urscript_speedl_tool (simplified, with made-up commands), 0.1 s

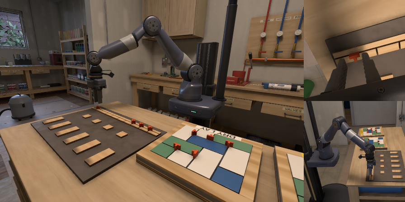R -291 227 801, 0 100 0, 76 0 -65, 30. Base. Camera 290, 0 27 96, 100 -2 0

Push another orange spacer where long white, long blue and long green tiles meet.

speedl(in_tool([-0.004, -0.002, 0.068, 0.00, 0.00, 0.00]), a=5)
rq_move(185)
set_base([0.000, 0.000, 0.00])
